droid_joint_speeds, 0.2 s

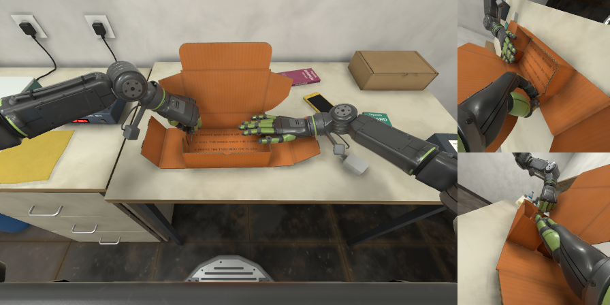R joints 54 47 -71 81 138 -54 -82, 468 -117 4, -4 50 -86, 12 86 50, 27, tips 54 106 72, 26 143 97, 5 153 102, -17 144 99, -41 124 83. L joints 77 47 -84 102 87 -54 -48, 500 126 57, 35 10 -93, 4 99 12, 0, tips 16 -42 122, 22 -55 124, 9 -54 124, -10 -43 56, -22 -42 51. Torso joints 408. Base. Head 0 55. Camera 91 -1 517, 57 0 -82, 0 -100 0

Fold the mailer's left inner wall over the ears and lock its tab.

[0.00, 0.00, 0.00, 0.00, 0.00, 0.00, 0.00, 0.68, 0.000, 0.000, 0.000, 0.000, 0.000, 0.000, 0.000, 0.000, 0.000, 0.000, 0.000, 0.000, 0.003, -0.001, 0.004, 0.02, 0.00, 0.03, 0.05, 0.01, -0.01, 0.03, 1.00, 0.000, 0.000, 0.000, 0.000, 0.000, 0.000, -0.001, 0.013, -0.009, 0.000, 0.000, 0.000, 0.000, 0.000, 0.000, 0.000, 0.000, 0.000, 0.00, 0.00, 0.00]
